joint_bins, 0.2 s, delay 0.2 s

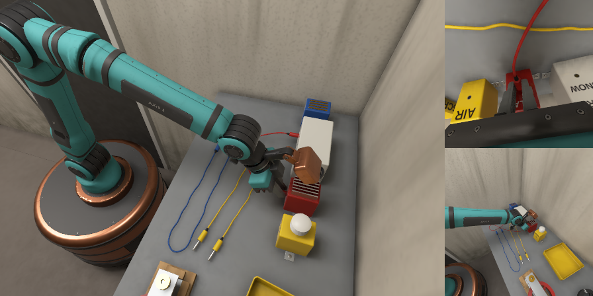R joints 21 10 102 2 35 -4, 802 -290 55, 50 -18 -85, 33 95 0, 13. Camera 672 -633 702, -4 61 -79, 100 0 -5

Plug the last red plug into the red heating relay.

128 129 128 128 128 128 74
